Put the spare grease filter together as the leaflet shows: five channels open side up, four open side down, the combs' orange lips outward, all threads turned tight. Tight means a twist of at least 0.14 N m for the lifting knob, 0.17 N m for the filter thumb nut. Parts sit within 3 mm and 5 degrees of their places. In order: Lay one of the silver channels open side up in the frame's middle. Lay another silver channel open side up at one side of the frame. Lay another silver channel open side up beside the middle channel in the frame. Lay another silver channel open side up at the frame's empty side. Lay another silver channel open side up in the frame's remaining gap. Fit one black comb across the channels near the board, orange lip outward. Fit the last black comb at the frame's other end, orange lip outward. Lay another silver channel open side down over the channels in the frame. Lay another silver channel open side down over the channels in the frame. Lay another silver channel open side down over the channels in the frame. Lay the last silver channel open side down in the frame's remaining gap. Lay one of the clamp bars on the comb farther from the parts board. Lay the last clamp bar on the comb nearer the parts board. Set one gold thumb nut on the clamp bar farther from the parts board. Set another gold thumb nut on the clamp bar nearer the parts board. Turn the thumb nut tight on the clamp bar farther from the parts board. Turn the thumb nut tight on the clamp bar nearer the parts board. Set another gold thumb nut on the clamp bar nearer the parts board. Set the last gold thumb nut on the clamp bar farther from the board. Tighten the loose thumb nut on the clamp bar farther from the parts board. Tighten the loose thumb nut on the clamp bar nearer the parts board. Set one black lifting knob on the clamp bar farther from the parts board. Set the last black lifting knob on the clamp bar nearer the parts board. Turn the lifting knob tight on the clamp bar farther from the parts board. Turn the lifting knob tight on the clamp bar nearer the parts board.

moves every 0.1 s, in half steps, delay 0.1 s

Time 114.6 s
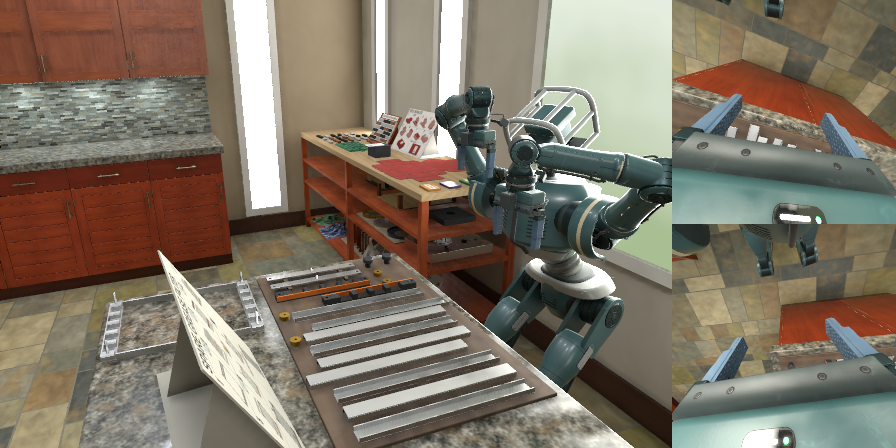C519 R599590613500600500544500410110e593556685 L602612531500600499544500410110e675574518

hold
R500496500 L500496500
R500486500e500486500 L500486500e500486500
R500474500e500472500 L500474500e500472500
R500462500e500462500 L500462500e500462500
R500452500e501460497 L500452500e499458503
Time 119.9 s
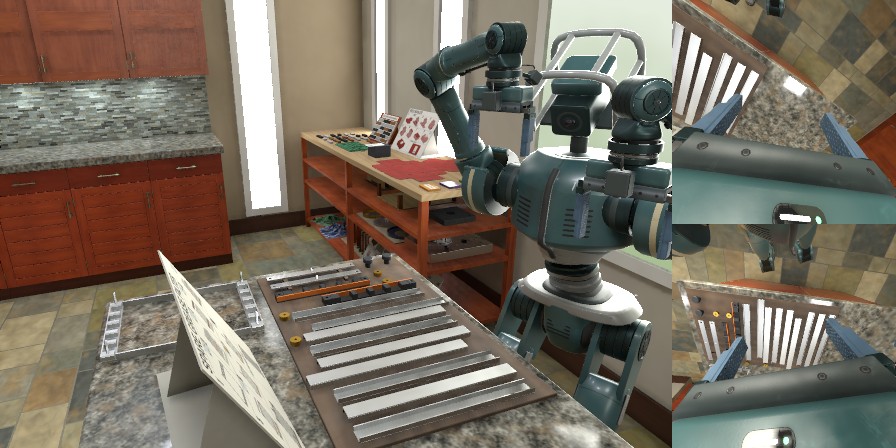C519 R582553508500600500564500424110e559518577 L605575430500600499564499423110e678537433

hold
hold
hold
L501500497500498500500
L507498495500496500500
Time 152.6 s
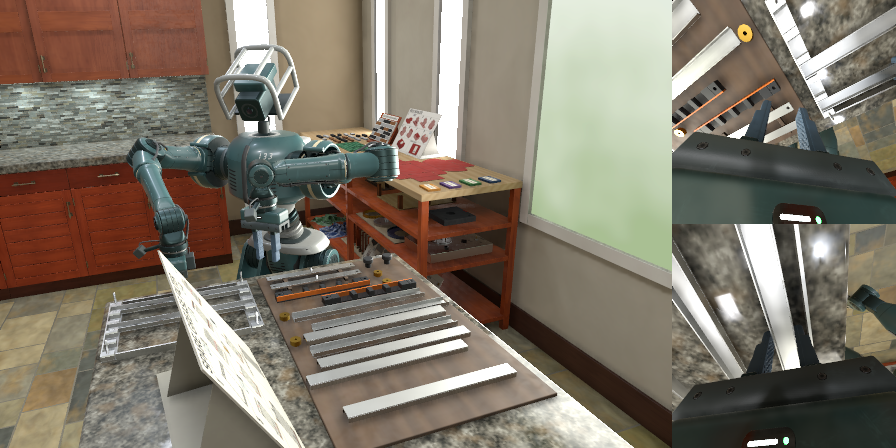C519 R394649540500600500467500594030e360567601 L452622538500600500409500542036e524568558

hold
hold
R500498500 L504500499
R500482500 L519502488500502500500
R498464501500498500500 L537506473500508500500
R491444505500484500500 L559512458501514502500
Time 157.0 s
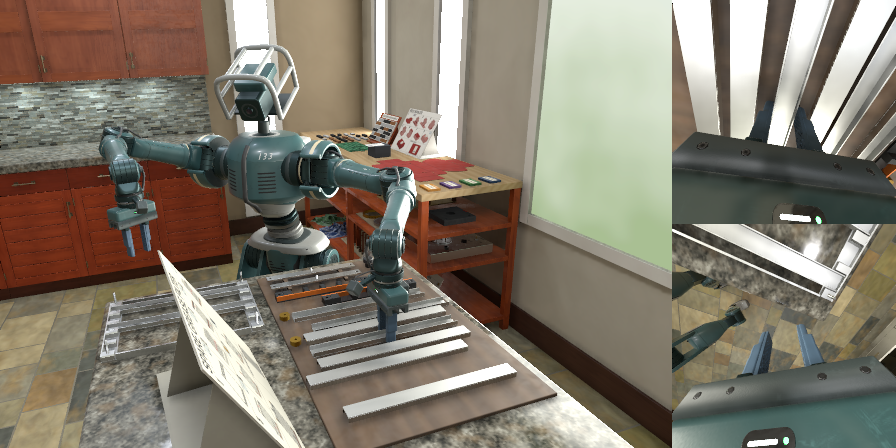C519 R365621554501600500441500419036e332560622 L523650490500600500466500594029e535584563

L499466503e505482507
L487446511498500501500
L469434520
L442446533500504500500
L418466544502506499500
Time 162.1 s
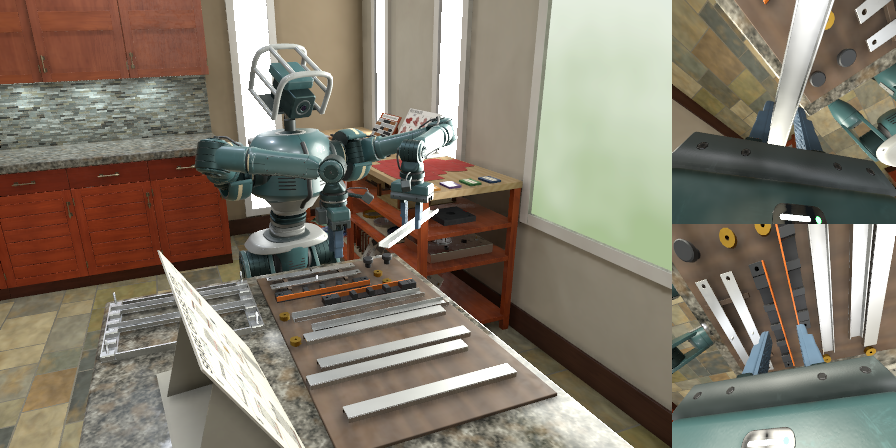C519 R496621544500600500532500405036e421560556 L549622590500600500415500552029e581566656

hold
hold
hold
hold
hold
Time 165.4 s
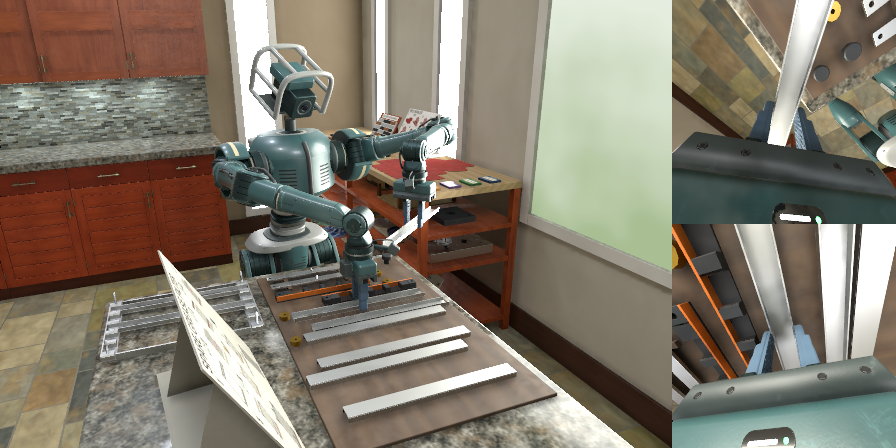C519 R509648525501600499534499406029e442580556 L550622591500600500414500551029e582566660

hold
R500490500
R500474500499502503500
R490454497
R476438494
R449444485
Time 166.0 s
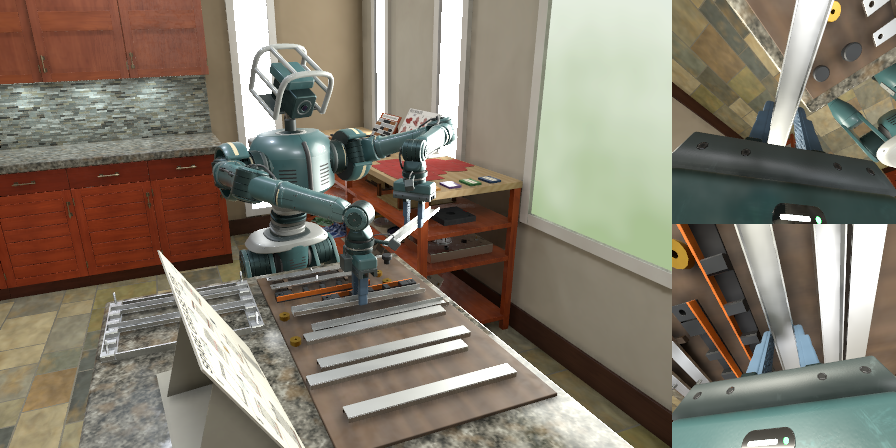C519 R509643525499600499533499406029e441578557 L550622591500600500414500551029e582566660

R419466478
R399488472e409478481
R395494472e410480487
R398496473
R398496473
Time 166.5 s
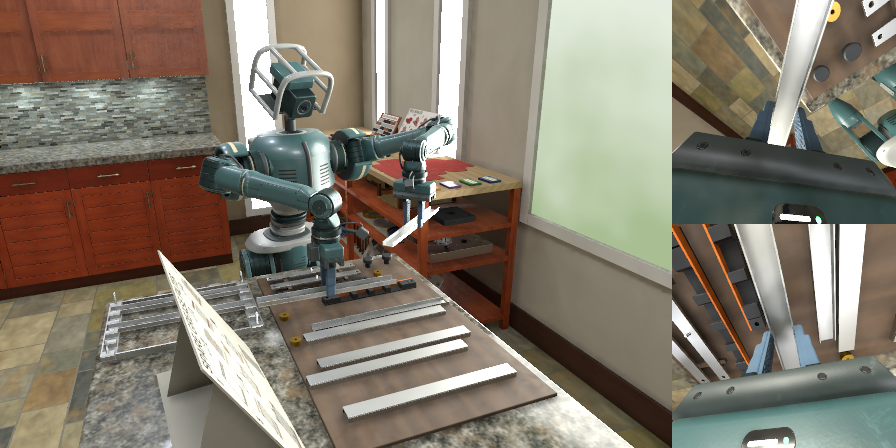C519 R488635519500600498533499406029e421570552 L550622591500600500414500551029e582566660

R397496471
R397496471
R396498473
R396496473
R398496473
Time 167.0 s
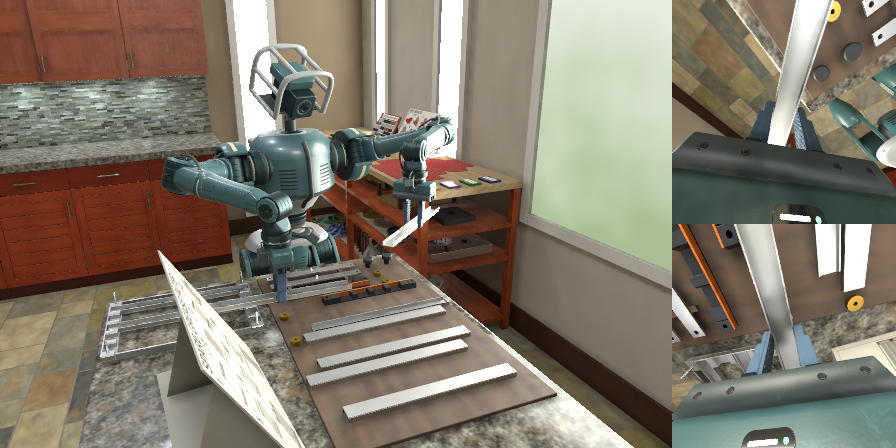C519 R460634511500600499533499406029e398571553 L550622591500600500414500551029e582566660

R398496473e437500520
R397496471
R397494471
R396496473
R398498473
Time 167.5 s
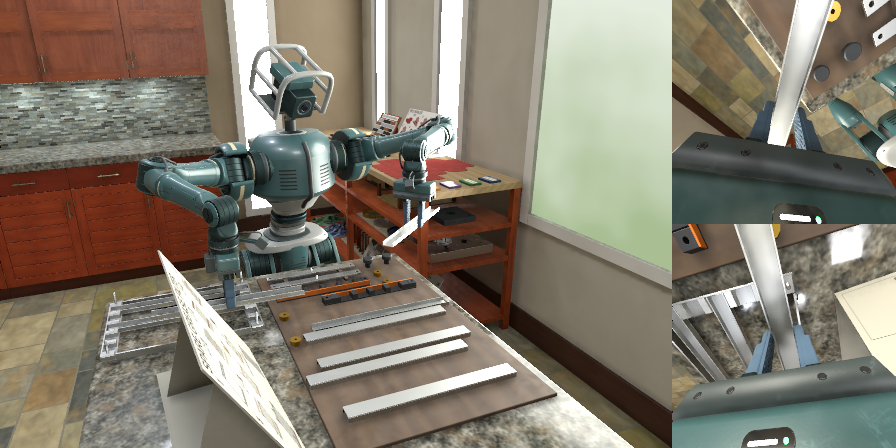C519 R432633503500600499533499406029e380572558 L550622591500600500414500551029e582566660

R405508474501500502500
R417528478
R443542485
R474544493
R495532498
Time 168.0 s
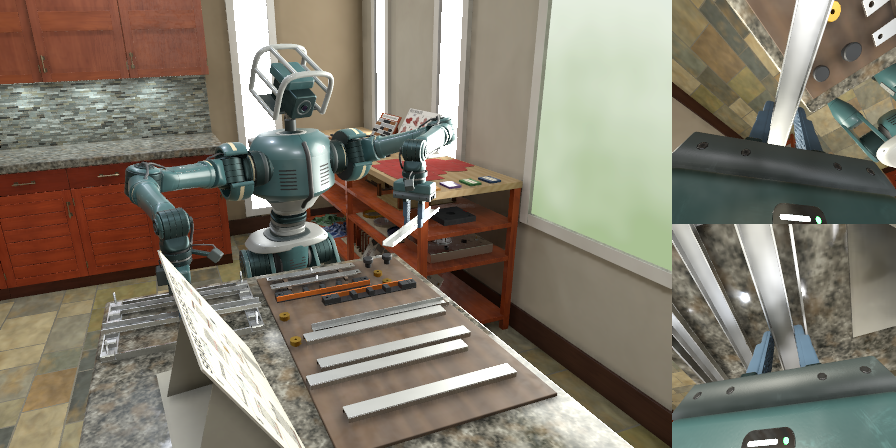C519 R409638497500600499533499406029e371577562 L550622591500600500414500551029e582566660

hold
hold
R501500502
hold
R500500500
hold
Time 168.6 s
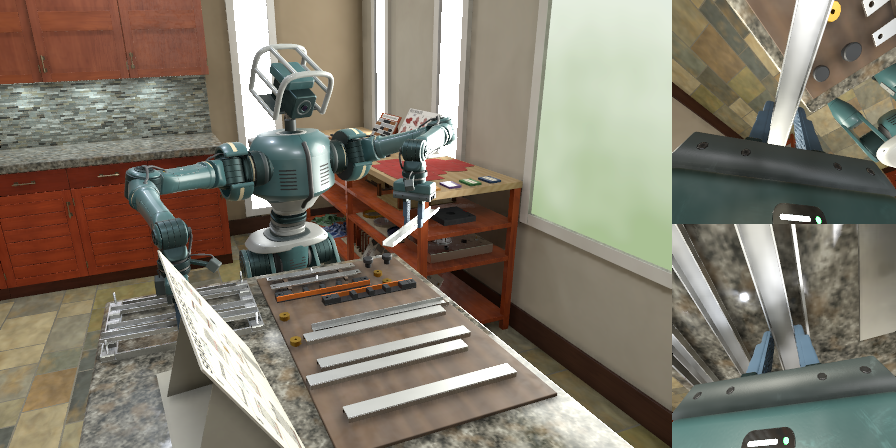C519 R409643497499600499533499406029e371578562 L550622591500600500414500551029e581566660

hold
R502504499499500503500
R501510497498500505500
R499516498
R500516500
R503512501
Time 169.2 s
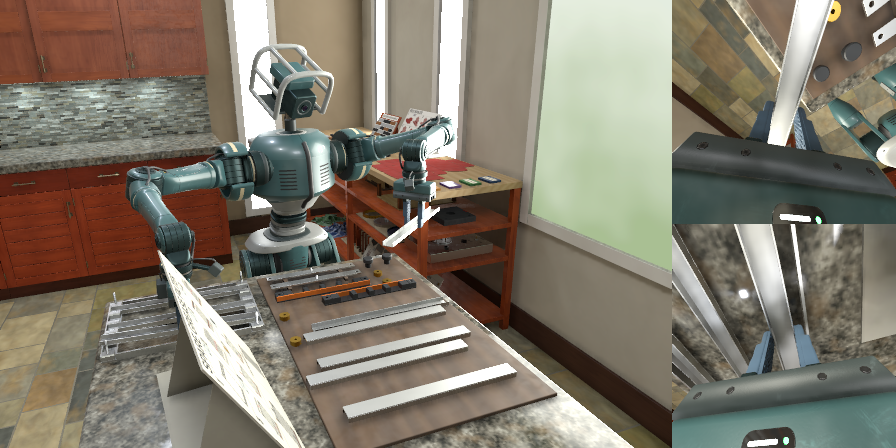C519 R409645496497600498533499406029e372578561 L550622591500600500414500551029e581566660

R507506502
R505508502501500497500
R503512501e502498499
R500512500502500495500
R499508498
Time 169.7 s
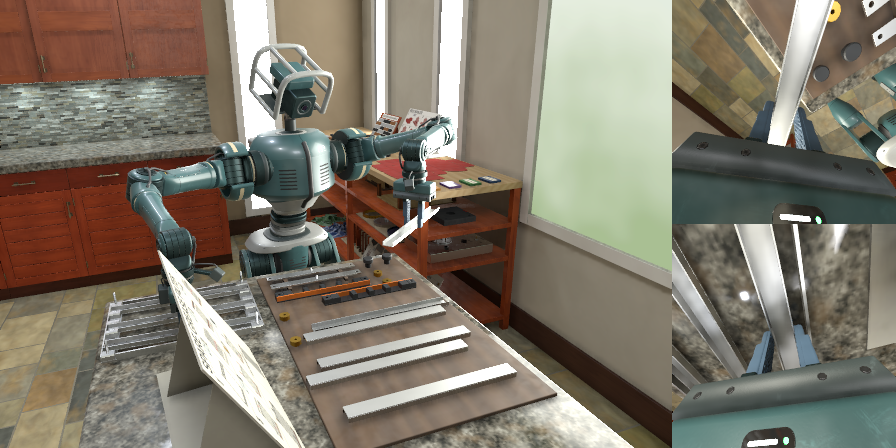C519 R409648497499600499533499406029e372579561 L550622591500600500414500551029e582566660

R498506501501500497500
R500502500499500498500
hold
hold
R500500500500500500510
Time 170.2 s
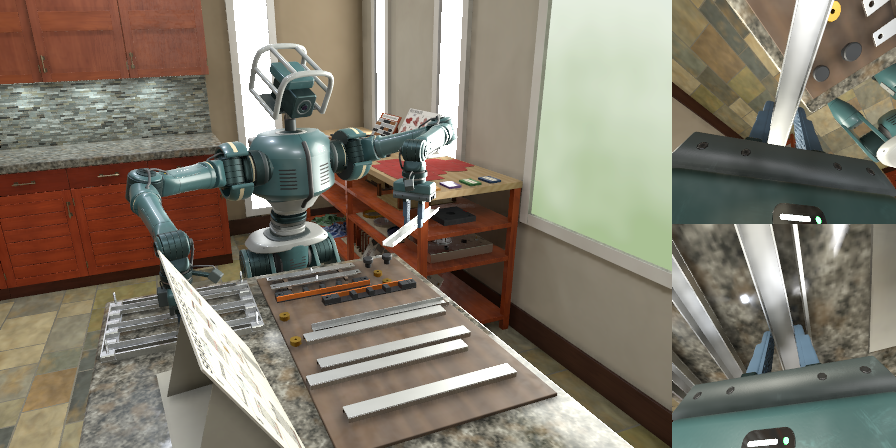C519 R409649497501600499533499406029e372580561 L550622591500600500414500551029e582566660

R500500500500500500507
hold
hold
R500498500 L497500497
R500482500 L487500482
R501464502 L472500461500502500500
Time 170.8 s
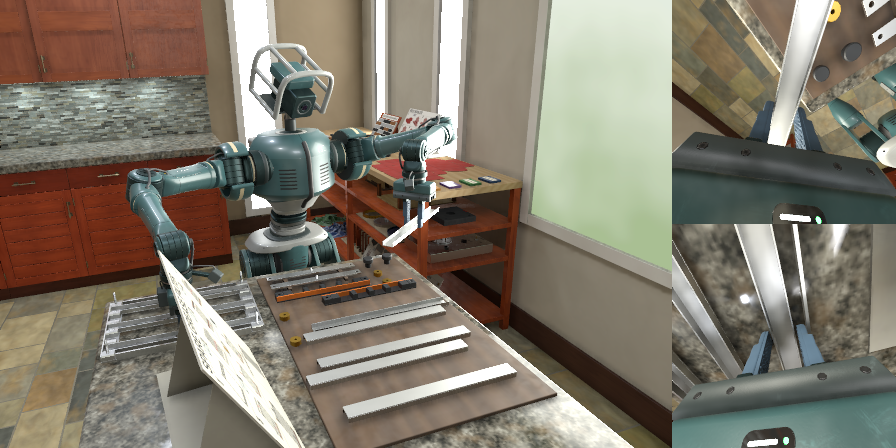C519 R409649497501600499533499406036e372580561 L550622591500600500414500551029e581566659

R511444511500506500500 L457498437
R524434525500516500500 L444500421
R546442547500534500500 L439500414
R562460566501550502500 L440500416497500499500
R570470576503564501500e495480508 L451500433
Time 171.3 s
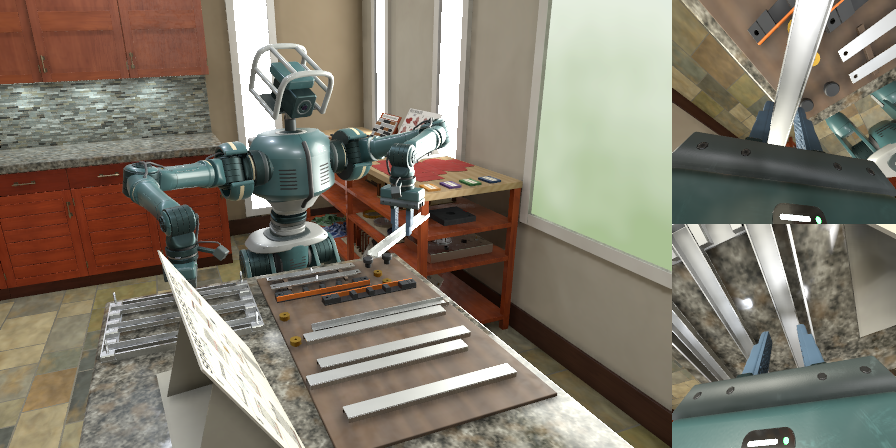C519 R415636502501600499520498402036e369575563 L539622574500600501414499551029e572565641

R573474579502572499500e501478504 L467500453
R575474578500576500500e508480499 L484498476
R575474578500580500500e512478498 L495498491
R575474578501580497500
R572474577501574497500
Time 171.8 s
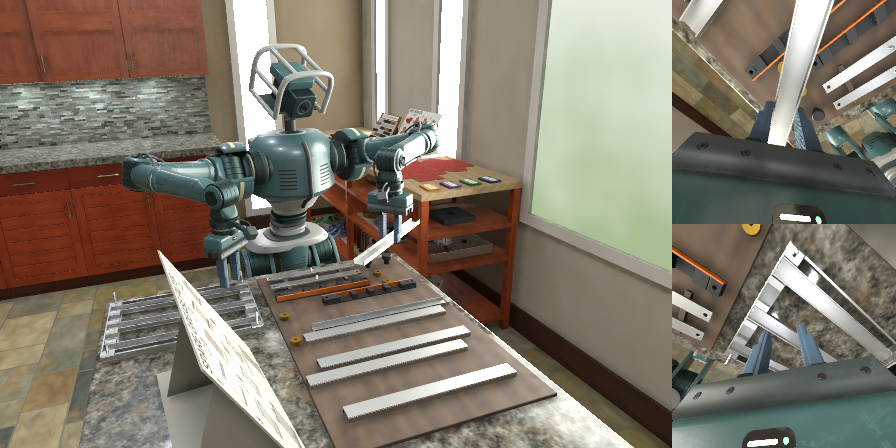C519 R434628523500600499456499410036e370570564 L531622563500600500414500551029e563566631

R572476575502566499500
R568478571502556499500
R554482557502540499500e531472492
R537488540500524500500
R518494519
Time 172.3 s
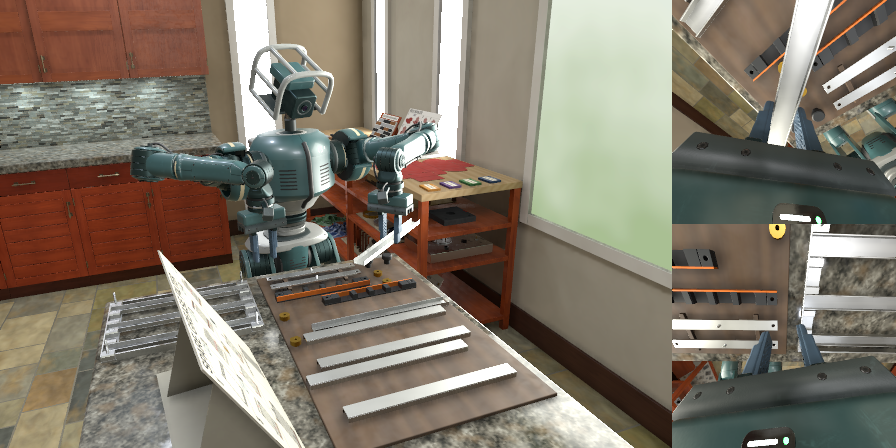C519 R451622543500600500416500446036e378563562 L531622563500600499414500551029e563566631

R505498507501504497500 L500500500
hold
R500500500500500500500
hold
hold
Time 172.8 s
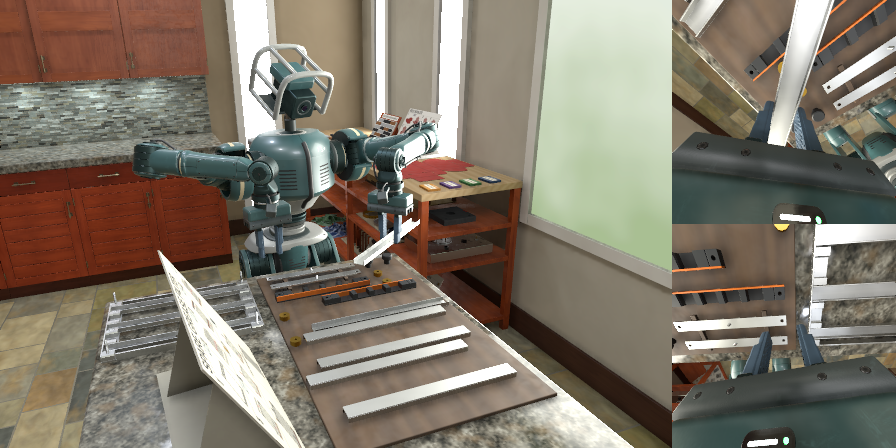C519 R453621545501600500413501451036e380562561 L531622563500600499414500551029e563566631

B500500499
B500496491
B500490475
B500484458
B499479445
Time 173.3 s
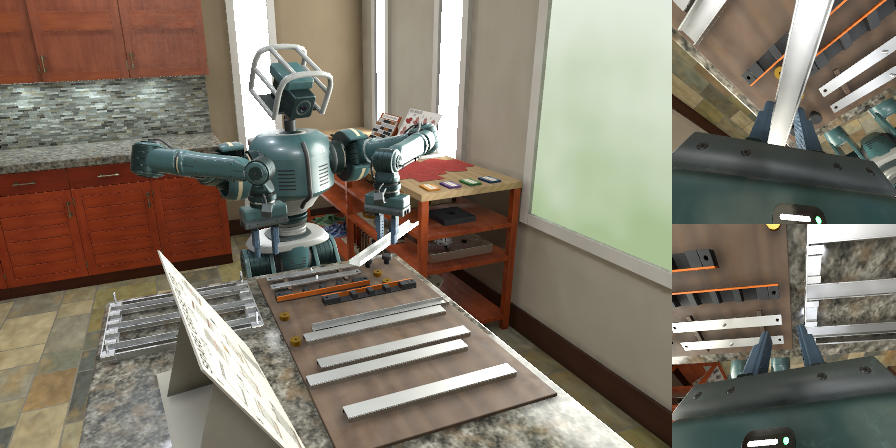C519 R448621545500600500411500454036e375562563 L527622560500600499416500554029e561566627

R497500499 B499475437
B499474433
B499475435
B499478443
B499482455
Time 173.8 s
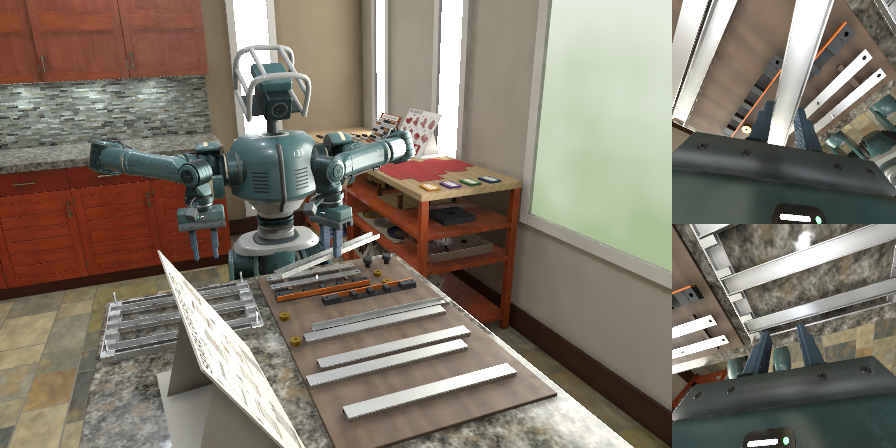C519 R408621544500600500403500475036e342562579 L488622541500600500431500572029e537566598

B499489470
B500495486
B502496489
B504490477
B506482459
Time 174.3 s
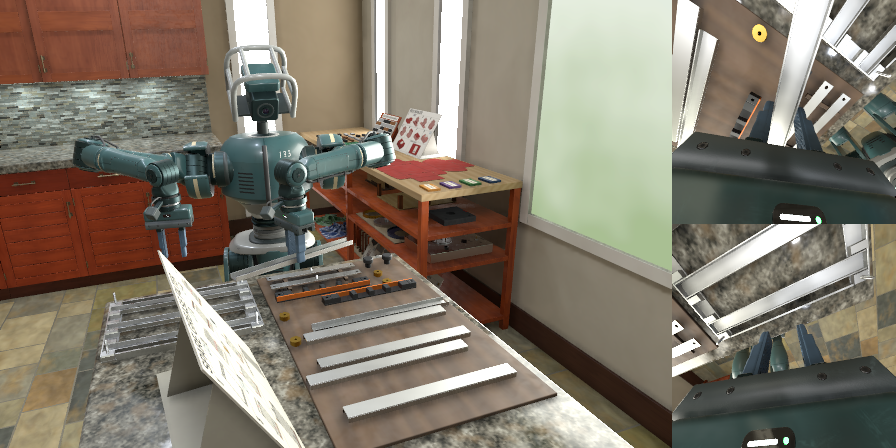C519 R391621547500600500401500485036e328562588 L470622536500600499438500579029e524566587

B508476444
B509472436
B509471434
B509473438
B508477446
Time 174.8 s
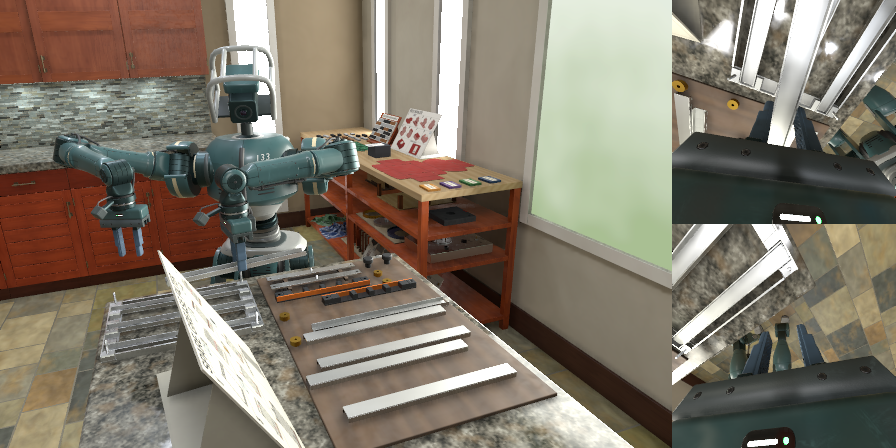C519 R357621553500600500400500506036e304562606 L432622526500600500456500590029e496566566

B506483460
B503491477
hold
hold
hold
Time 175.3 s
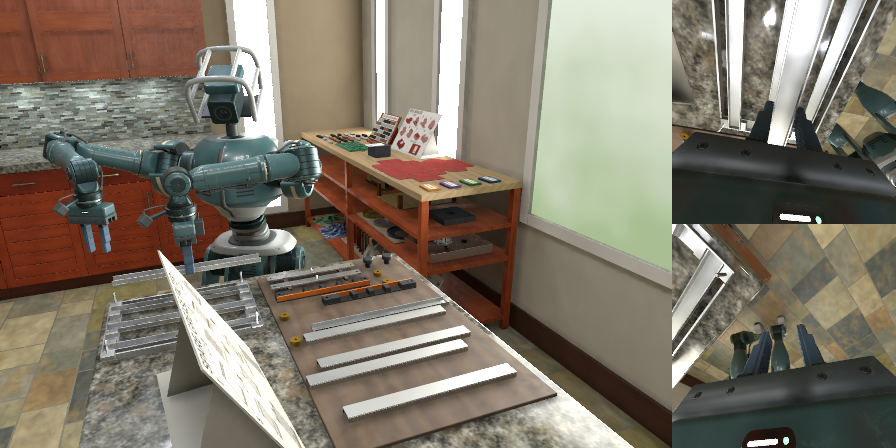C519 R336621560501600500402501518036e290562620 L407622524500600499467500595029e476566555

hold
hold
L498510484
L495524465
L490540446499498503500
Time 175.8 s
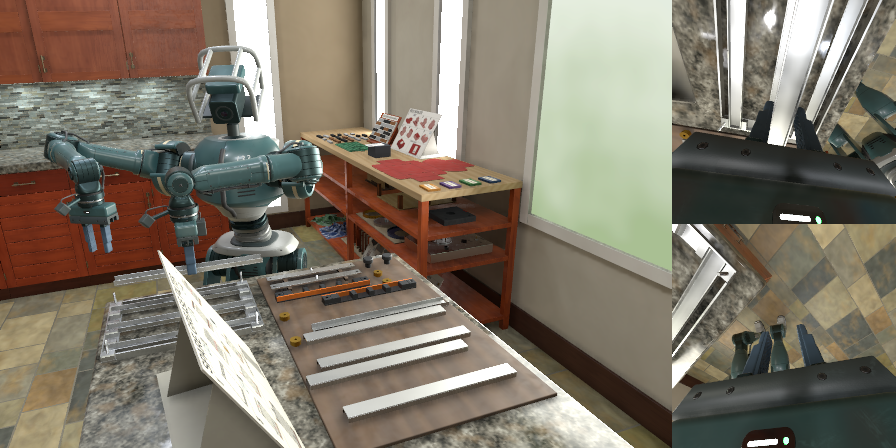C519 R337621560500600500402500518036e291562620 L408623523500600499467500594029e476566555

L486552435498498505500
L490564440
L491570454
L494562474
L499548492
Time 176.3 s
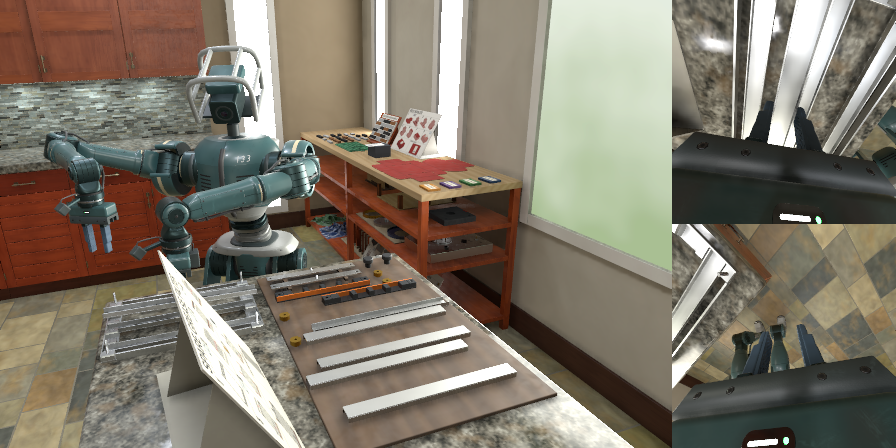C519 R337621560500600500402500518036e291562620 L406638508498600500466500594029e467577553

L502524499
L500506500
hold
hold
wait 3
L498506501501502502500
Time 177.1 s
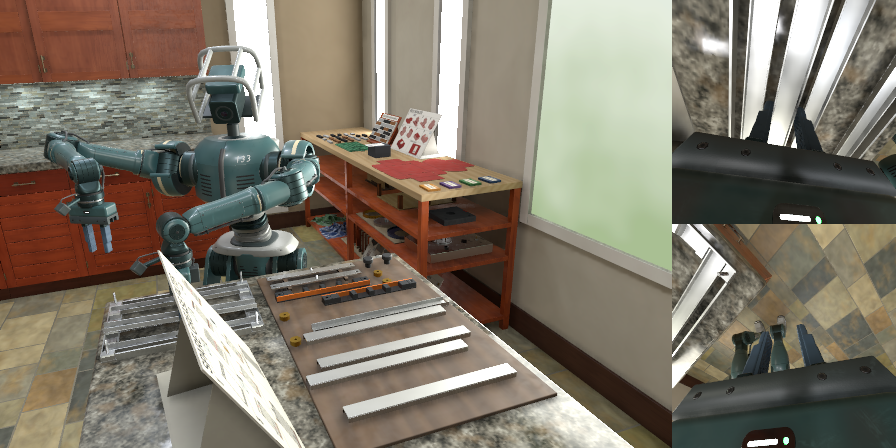C519 R337621560500600500402500518036e291562620 L405644507498600499466500594029e466580553

L496512501500502504500
L498516501
L500514500
L503512501
L503508503
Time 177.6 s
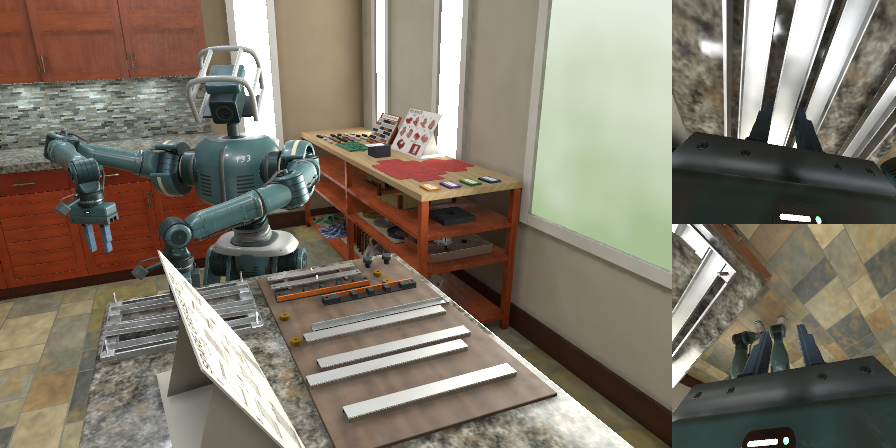C519 R337621560500600500402500518036e291562620 L405648508496600499467500594029e467582553

L503510501501500497500
L502512499
L500512500502500495500
L500510500502500495500
hold
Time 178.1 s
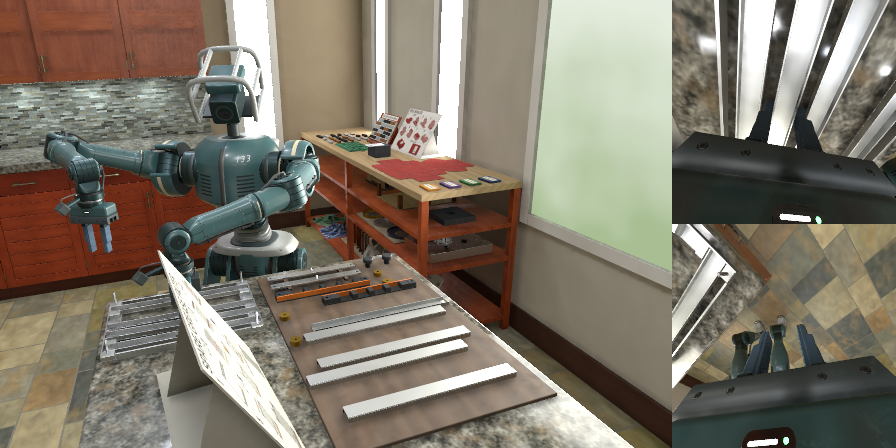C519 R337621560500600500402500518036e291562620 L405651508499600500467499594029e465583553

L500502500
hold
hold
L500500500500500500510
L500500500500500500507
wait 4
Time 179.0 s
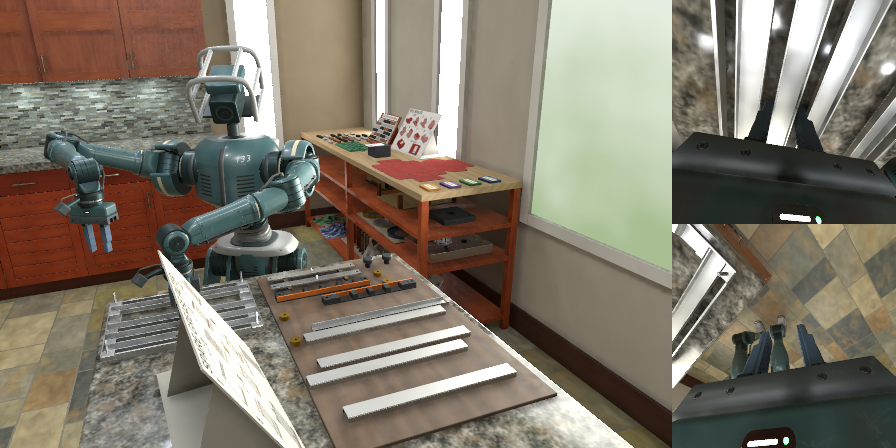C519 R337621560500600500402500518036e291562620 L405651508499600500467499594035e464584553

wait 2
L500492500
L500476500498498501500
L508456499497498499500
L524442501
L550446502
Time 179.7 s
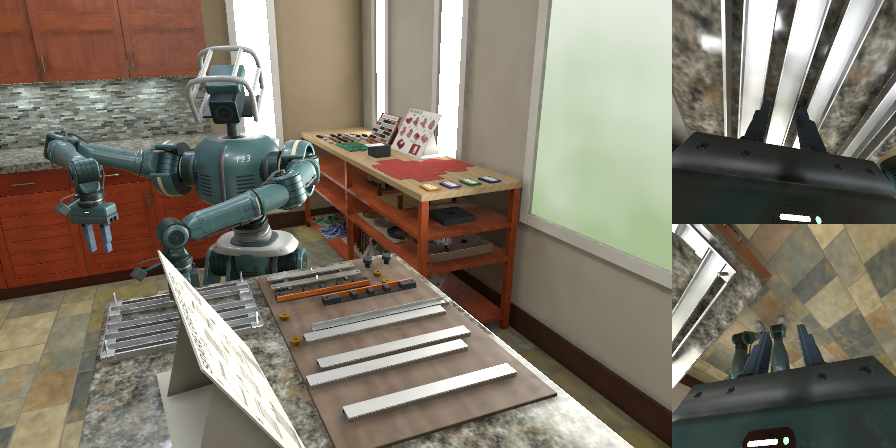C519 R337621560500600500402500518036e291562620 L406646508500600499466501594036e466581553

L580468502
L601486502
L608494502
L606498502e589492520
L606498502e585490525
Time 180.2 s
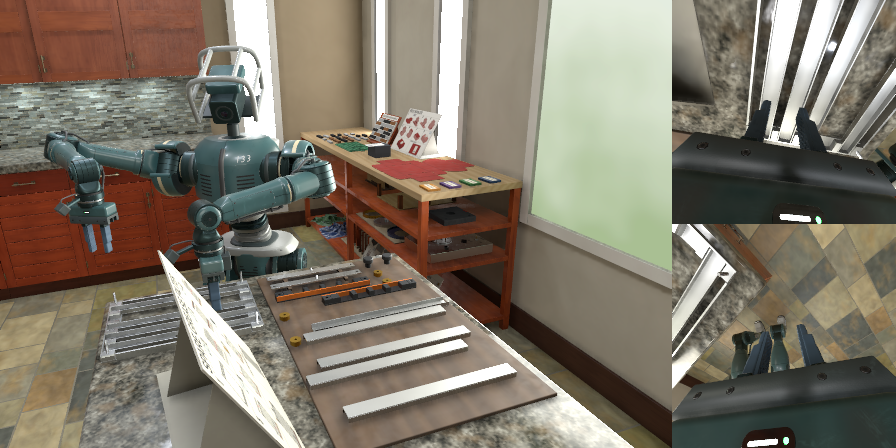C519 R337621560500600500402500518036e291562620 L427638508500600499466501594036e486576555

L606496502
L606498502
L606498502
L606498502
L606498502
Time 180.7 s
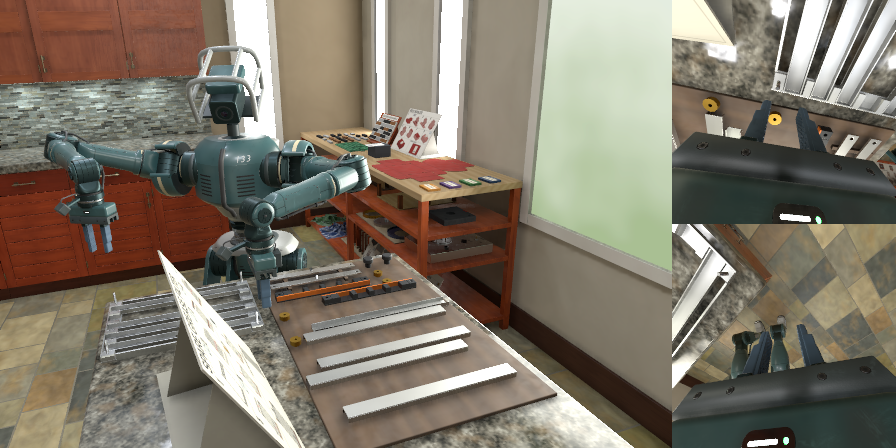C519 R337621560500600500402500518036e291562620 L456637509500600499466501594036e508575563

L604498503
L606496502
L606496502
L606498502e544502541
L606498502e539502541
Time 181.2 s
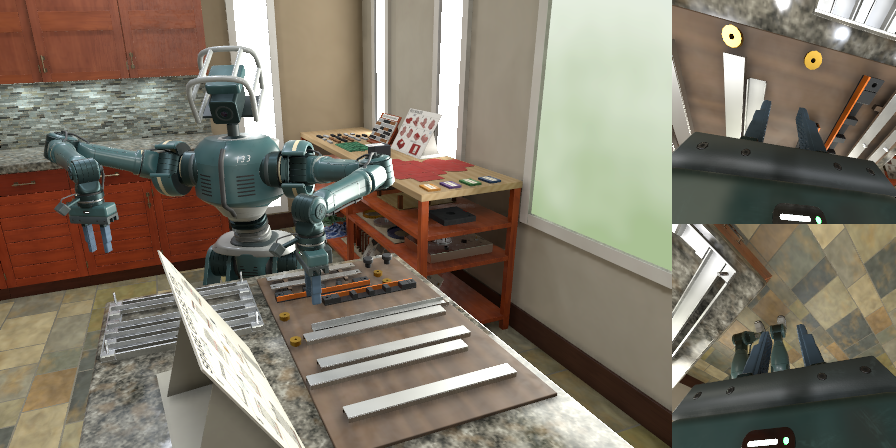C519 R337621560500600500402500518036e291562620 L484637510500600499466501594036e524577575

L606496502e533504535
L606498502
L601504502
L592514501500500500500
L568526500
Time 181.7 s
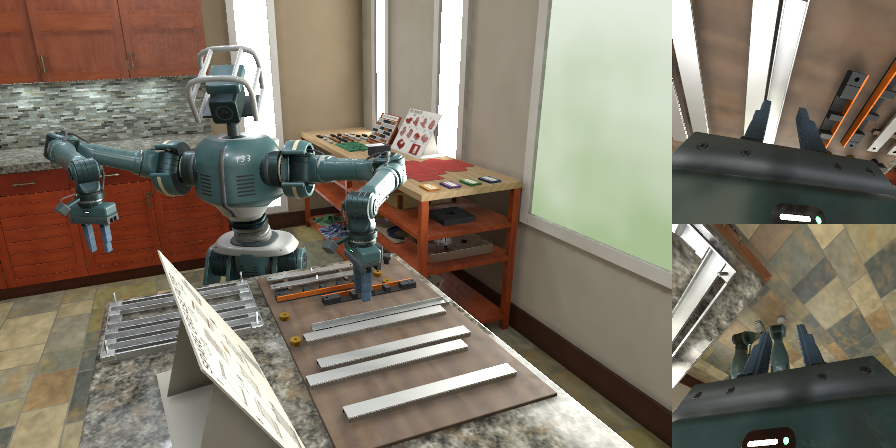C519 R337621560500600500402500518036e291562620 L513636512500600499466501594036e533579584

L534536500
L508532499
L498516501
hold
hold
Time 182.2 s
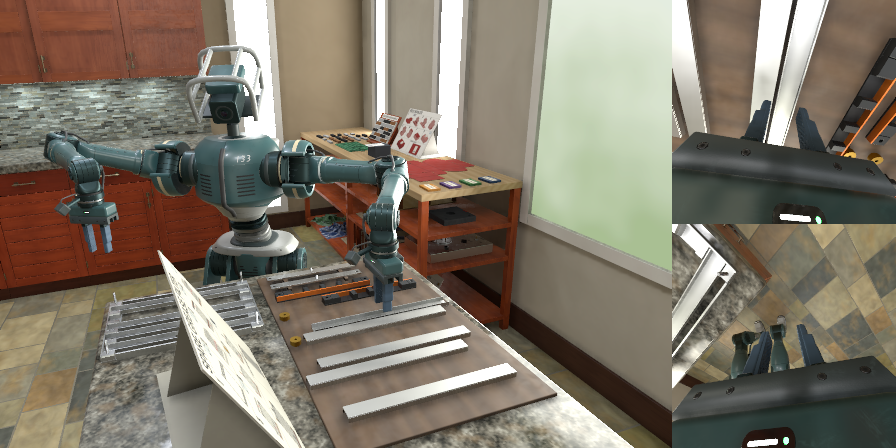C519 R337621560500600500402500518036e291562620 L522643512500600499466501594036e534581586

hold
hold
L500500500500500500464
hold
hold
hold
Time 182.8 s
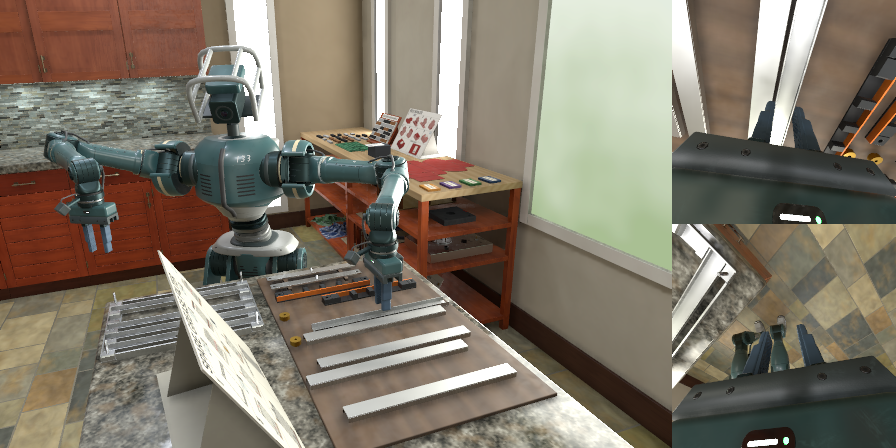C519 R337621560500600500402500518036e291562620 L522643512500600499466501594021e534581586

hold
hold
hold
hold
L500504500
L499512503502500499500
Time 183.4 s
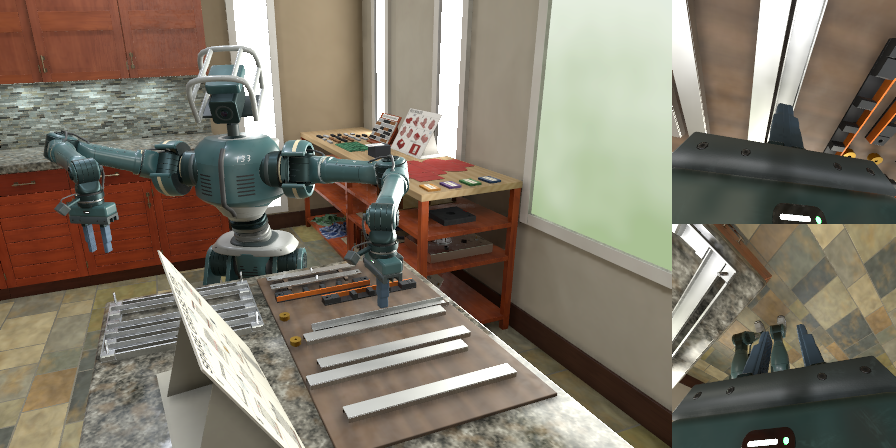C519 R337621560500600500402500518036e291562619 L522643512500600499466501594000e534581586

L499520503
L500528500
L500526504
L496514512
L493504515
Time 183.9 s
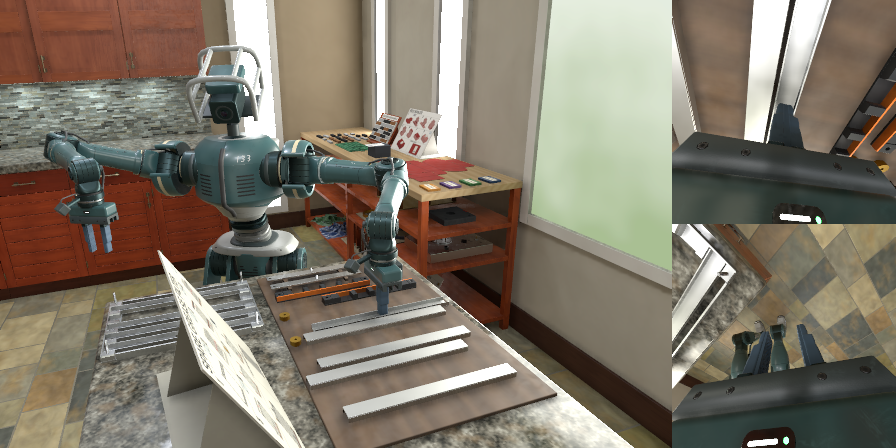C519 R337621560500600500402500518036e291562620 L522648512500600500466500594000e534583585

L494498513
L499494509
L501486502
L501478497
L500470496
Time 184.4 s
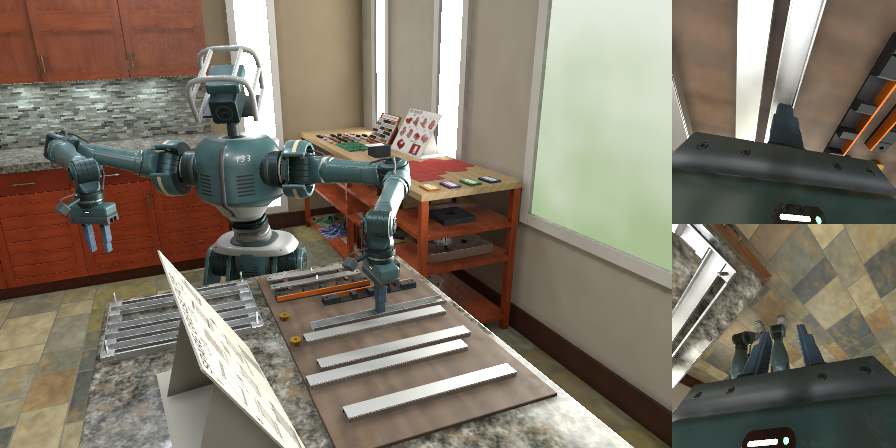C519 R337621560500600500402500518036e291562620 L521648515500600500466500594000e535583588

L501474497
L499486498
hold
hold
hold
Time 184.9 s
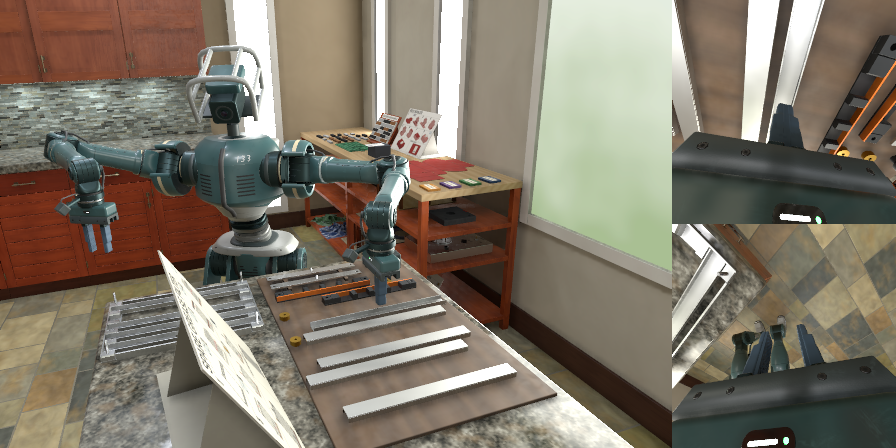C519 R337621560500600500402500518036e291562620 L521643514500600500466500594000e535582588

hold
L500502500500498500534
hold
hold
hold
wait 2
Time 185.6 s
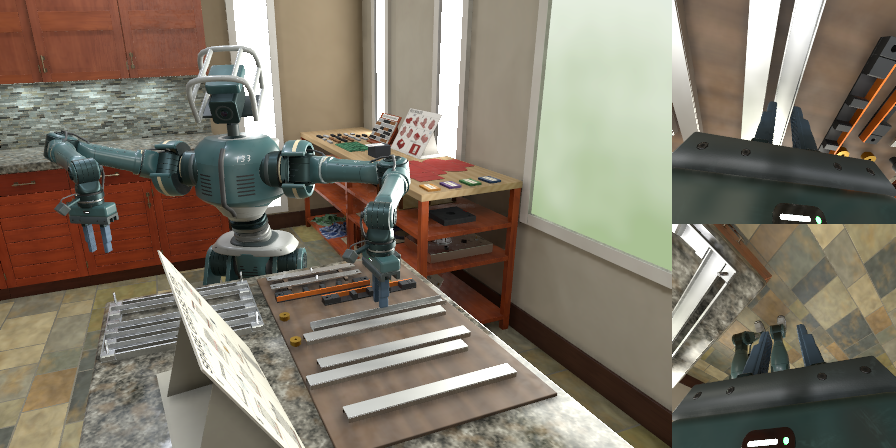C519 R337621560500600500402500518036e291562620 L521643514500600500465500594026e535582588

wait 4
L502500499
hold
hold
hold
L500502500
L500506500
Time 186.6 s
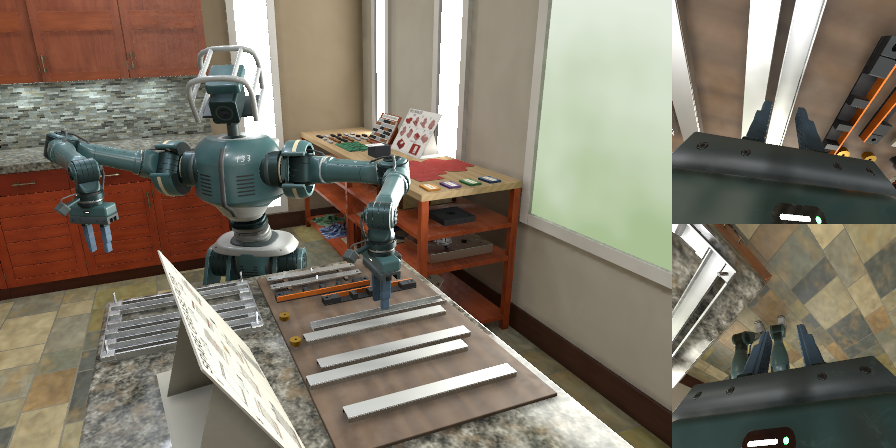C519 R337621560500600500402500518036e291562620 L521643514500600500465500594034e535582588

L499510498
L500516500
L500522500
L500524500
L500520500
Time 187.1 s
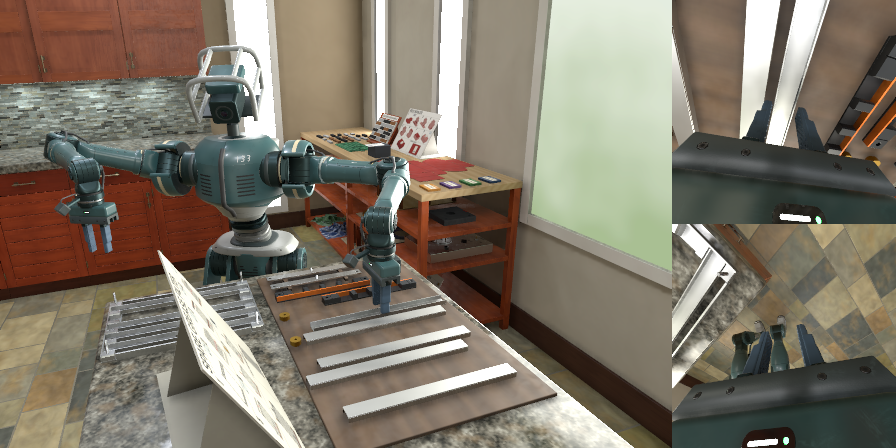C519 R337621560500600500402500518036e291562620 L521646514500600500465500594034e535583587

L500516500
L500508500
hold
hold
L500500500500500500466
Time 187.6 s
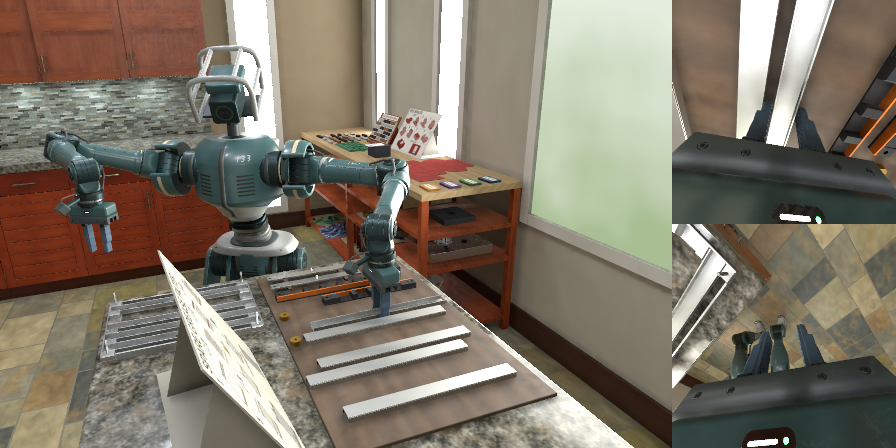C519 R337621560500600500402500518036e291562620 L521650514500600500465500594034e535584587

hold
hold
hold
L500492500
L500476500e500488500
L492456501e501484502
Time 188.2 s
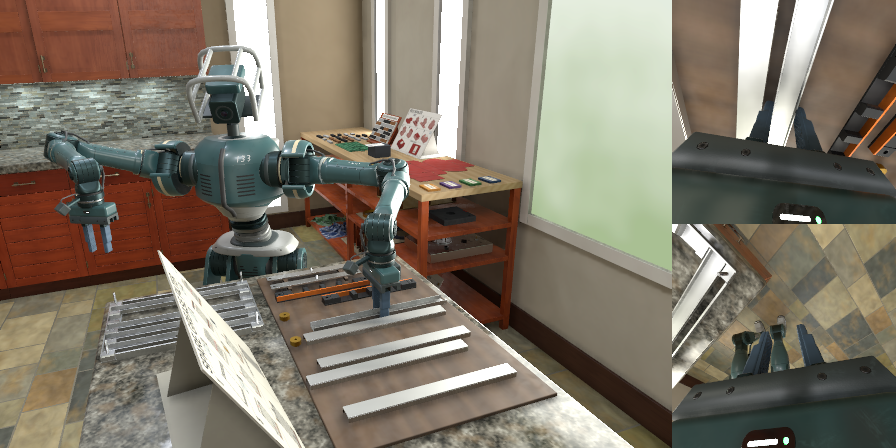C519 R337621560500600500402500518036e291562620 L521649514500600500465500594029e535584587

L476438505e499478503
L452444508e497484499
L420464509e492490490
L402486512e487492483
L396496514501502502500e483492479
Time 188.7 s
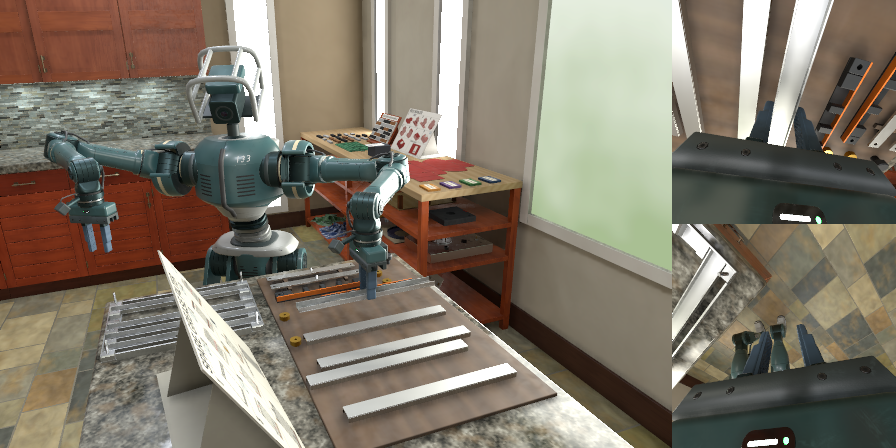C519 R337621560500600500402500518036e291562620 L511637515500600500465500594029e534579586

L394496515e480490476
L394496515e473488469
L395496512e467488465
L395496512e462488461
L396496514499500503500e460490462
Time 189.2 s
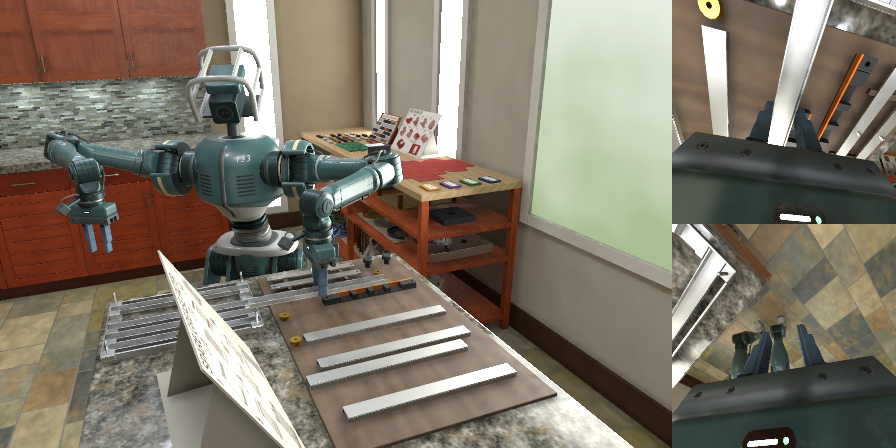C519 R337621560500600500402500518036e291562619 L482636519500600500466500594029e528577579

L394496515498502505500e459488464
L395496512
L395496512
L396498514
L396498514
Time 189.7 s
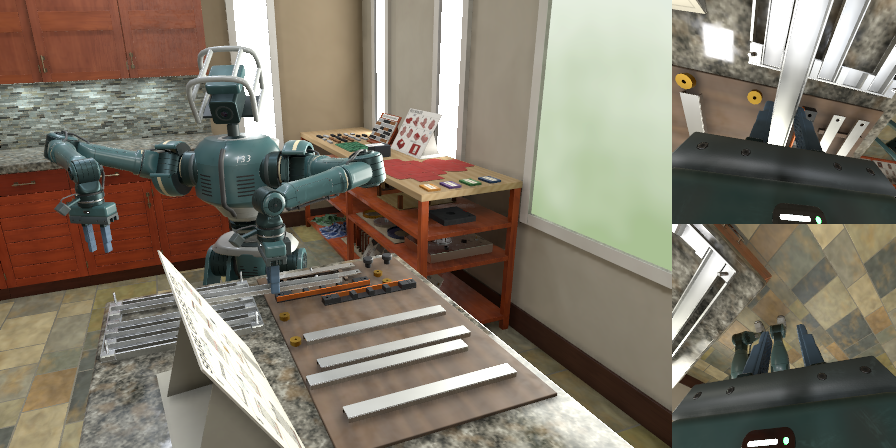C519 R337621560500600500402500518036e291562619 L454635522498600499467500594029e515574568

L396496514
L396496514
L396496514e418488471
L394496515
L395496512
